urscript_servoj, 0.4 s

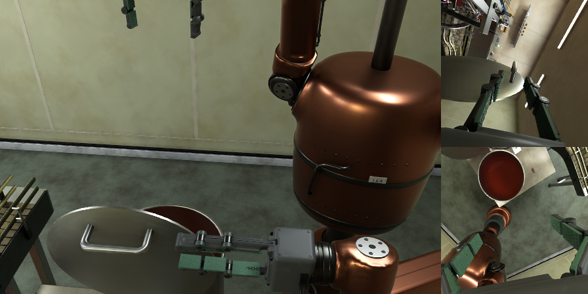R joints 162 24 117 71 22 109 120, 384 -438 1769, 0 0 -100, 0 -100 0, 138. L joints 81 24 -62 56 -20 28 -162, 743 -207 1568, 29 -96 0, 13 4 99, 45. Torso joints 675. Camera 1115 -2 2063, -76 -32 -57, -38 92 0
servoj([2.8194, 0.4209, 2.0362, 1.2356, 0.3846, 1.9102, 2.0976]) # right
rq_move(0) # right
servoj([1.4163, 0.4259, -1.0750, 0.9796, -0.3551, 0.4926, -2.8232]) # left
rq_move(173) # left
set_torso([0.675])

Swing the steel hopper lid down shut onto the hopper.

servoj([2.8196, 0.4201, 2.0364, 1.2352, 0.3849, 1.9115, 2.0982]) # right
servoj([1.4952, 0.2241, -1.0635, 0.6914, -0.3289, 0.5560, -2.8897]) # left
